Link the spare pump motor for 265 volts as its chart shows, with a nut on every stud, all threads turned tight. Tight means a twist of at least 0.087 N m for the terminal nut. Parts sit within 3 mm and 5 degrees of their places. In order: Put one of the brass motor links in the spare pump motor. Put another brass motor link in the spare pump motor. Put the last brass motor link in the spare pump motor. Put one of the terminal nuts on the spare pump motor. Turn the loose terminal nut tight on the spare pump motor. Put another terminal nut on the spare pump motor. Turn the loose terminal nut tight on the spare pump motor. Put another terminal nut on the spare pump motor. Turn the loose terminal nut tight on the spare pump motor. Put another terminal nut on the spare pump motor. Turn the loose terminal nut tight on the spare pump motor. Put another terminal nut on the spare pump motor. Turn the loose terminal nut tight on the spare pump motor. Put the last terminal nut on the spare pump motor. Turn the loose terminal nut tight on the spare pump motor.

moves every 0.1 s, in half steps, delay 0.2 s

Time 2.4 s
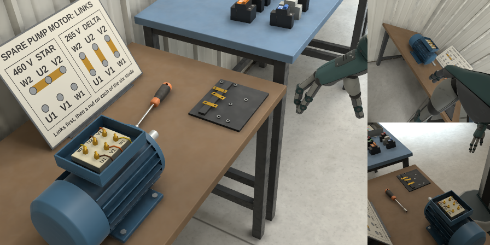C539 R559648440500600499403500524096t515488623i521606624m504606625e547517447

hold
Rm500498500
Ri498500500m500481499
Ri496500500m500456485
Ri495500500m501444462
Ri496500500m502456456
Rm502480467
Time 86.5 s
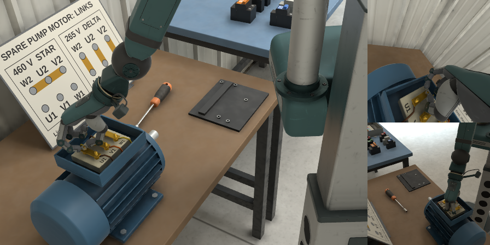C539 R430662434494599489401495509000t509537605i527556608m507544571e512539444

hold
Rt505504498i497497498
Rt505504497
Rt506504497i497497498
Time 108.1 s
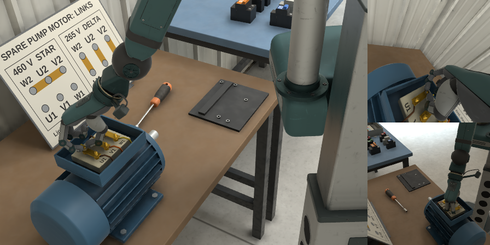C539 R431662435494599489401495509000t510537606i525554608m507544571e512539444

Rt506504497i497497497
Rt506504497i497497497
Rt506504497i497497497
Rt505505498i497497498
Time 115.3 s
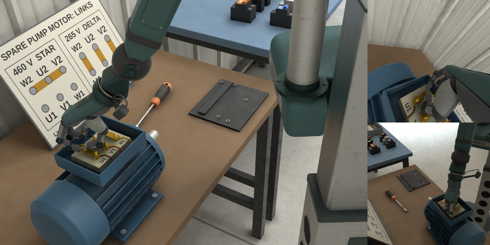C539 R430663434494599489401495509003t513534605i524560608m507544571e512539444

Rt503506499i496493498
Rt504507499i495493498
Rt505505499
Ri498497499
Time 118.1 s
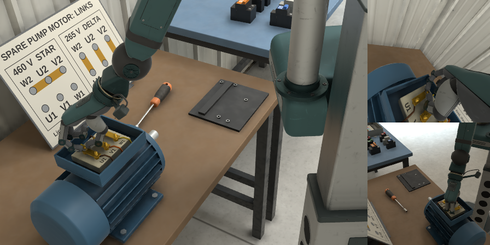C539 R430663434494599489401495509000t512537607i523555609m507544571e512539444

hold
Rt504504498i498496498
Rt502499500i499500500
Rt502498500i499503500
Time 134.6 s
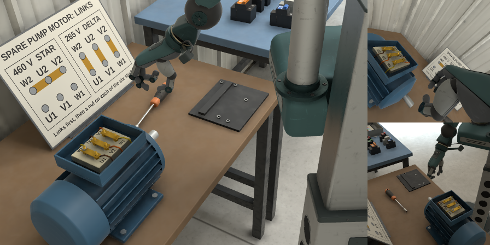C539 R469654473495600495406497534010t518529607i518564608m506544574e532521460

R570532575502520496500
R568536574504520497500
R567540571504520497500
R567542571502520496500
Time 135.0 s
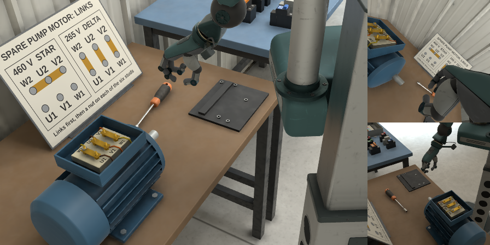C539 R483660488497600497412498547010t518529607i518564608m506544574e533522469

R566546570502520496500
R564548570504520497500
R565550568504522497500
R565552568502522496500
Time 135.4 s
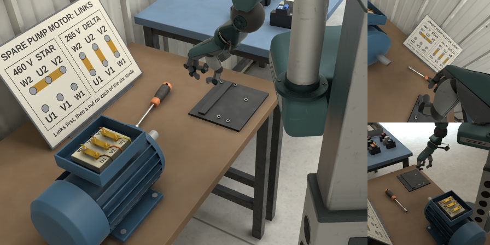C539 R497670503499600499420500560010t518529607i518564608m506544574e532529481

R565552568501524498500
R566552566501524498500
R566550566503524499500
R566552566502526501500
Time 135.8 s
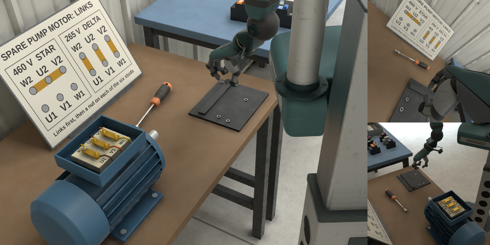C539 R511681517500600499432500573010t518529607i518564608m506544574e533539496

R566552566500526500500
R557554560501522498500
R545558545501516498500
R531558529502510501500
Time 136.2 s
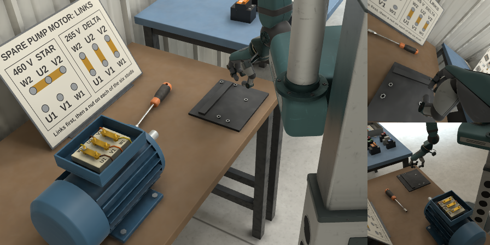C539 R524693530500600500447500585010t518529607i518564608m506544574e539551511

R515548514
R506532505500502500500
R504514502
hold
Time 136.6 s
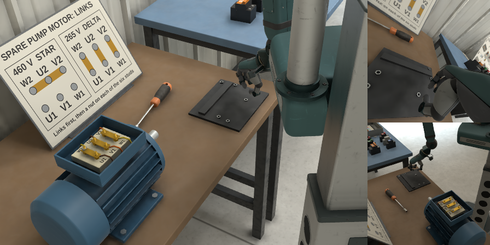C539 R529704535500600500453500588010t518529607i518564608m506544574e542563519

hold
hold
R494512499500498500500
R487526498500496500500
R489528499500496500500
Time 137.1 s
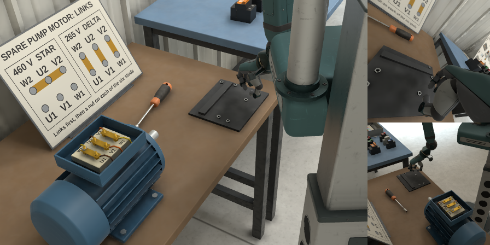C539 R530705535500600500453500588010t518529607i518564608m506544574e543565519

R494522499
R498514499
R498508499
R500504500
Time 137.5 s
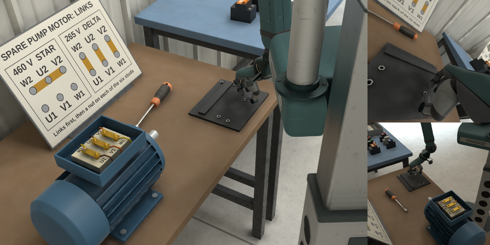C539 R528711535500600500451500587010t518529607i518564608m506544574e541570520

hold
Rt500505500i501495500
hold
Ri501495500
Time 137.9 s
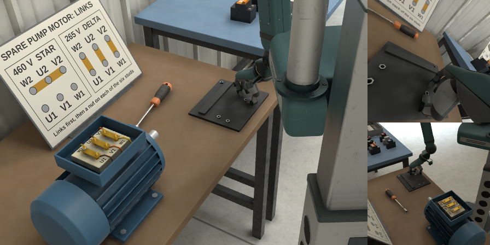C539 R527712535500600500451500587010t518529607i518564608m506544574e540571520

Ri500495500
Rt500501500i500495500
Rt500501500i500495500
Rt500502500i501495500
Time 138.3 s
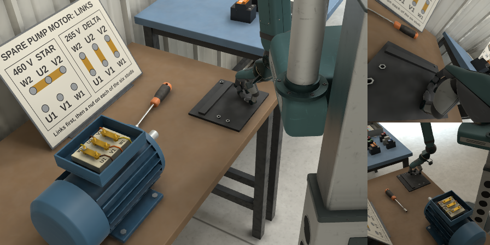C539 R527712535500600500451500587002t518534607i519558608m506544574e540571520

Rt500499500i500499500
Rt500501498i500498498
Rt500503497i500497497m500500497
Rt501504498i501496498
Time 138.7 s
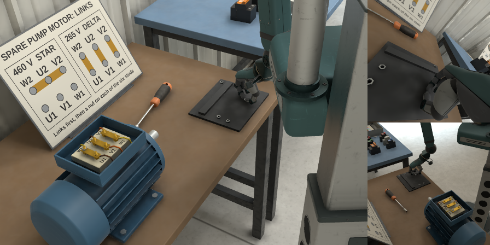C539 R527712535500600500451500587000t518534607i519555609m506544574e540571520

Rm500500497
Rm500500497
Rt500504498m500500497
Rm500500497
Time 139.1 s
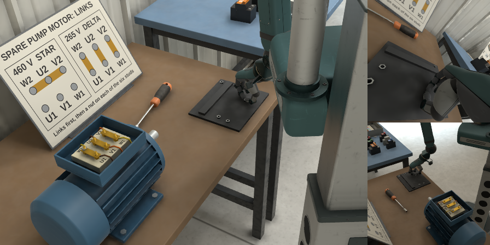C539 R527712535500600500451500587000t518534606i519555608m506544571e540571520

hold
R500492500m500500497
R499482497500498500500
R496464494
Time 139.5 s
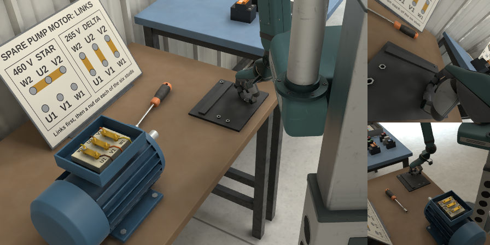C539 R527712535500600500451500587000t518534606i519555608m506544567e540571520

R488448488500496500500
R471440472500488500500
R455436455500482500500
R445436444500478500500
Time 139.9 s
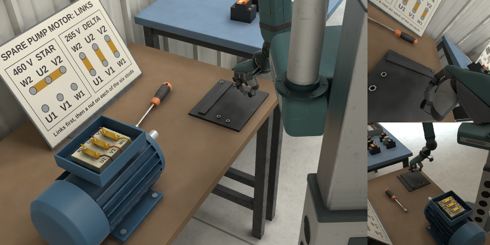C539 R526703533500600500449500586000t518534606i519555608m506544565e540564518

R441438439500476500500
R437438438500476500500
R437438438499476502500
R436438435498476499500
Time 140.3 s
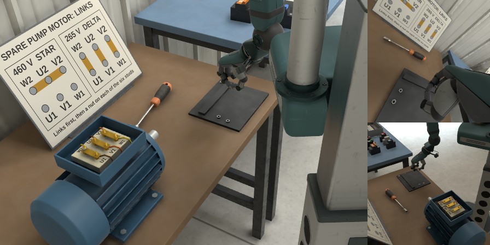C539 R514689522500600501435500576000t518534606i519555608m506544565e534550506

R436438435498476499500
R436438435500474500500
R436440435500472500500
R433442433501472498500
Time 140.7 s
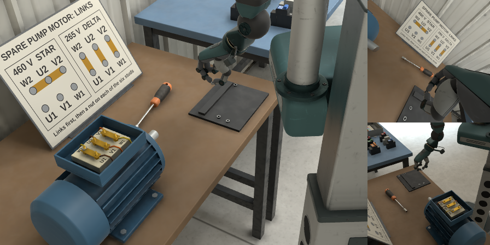C539 R501675508500600501422500562000t518534606i519555608m506544565e531536491

R432446430503470499500
R431450428503470499500
R431454428503470499500
R429458427503470499500
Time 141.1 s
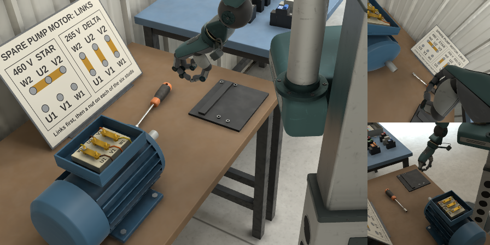C539 R487663494501600503410500544000t518534606i519555608m506544565e532525475

R428462424503472499500
R427470422503472499500
R426476421503472499500
R426484421503472499500
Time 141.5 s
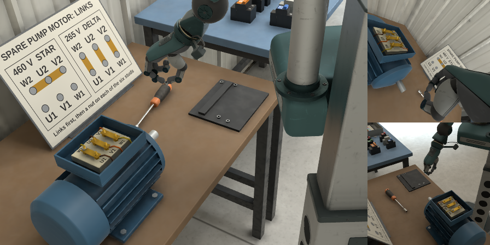C539 R471654479502600506403500523000t518534606i519555608m506544565e533521464

R426490421504474502500
R424496420504476502500
R426500419502476501500
R426500419504478502500
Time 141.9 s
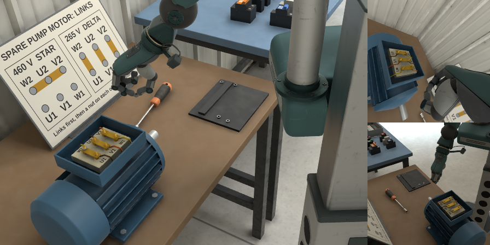C539 R455651463500600509400500502000t518534606i519555608m506544565e530522456

R429504422504478502500
R441516435502482501500
R455528451502488501500
R476532472
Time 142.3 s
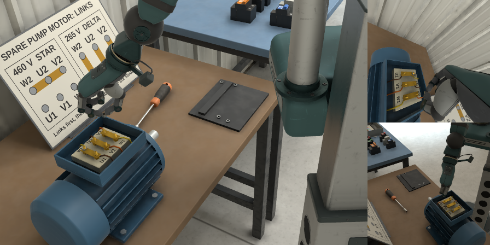C539 R439651447499599512401501485000t518535606i519555608m506544565e522528449

R493530488
R500518496499500502500
hold
hold
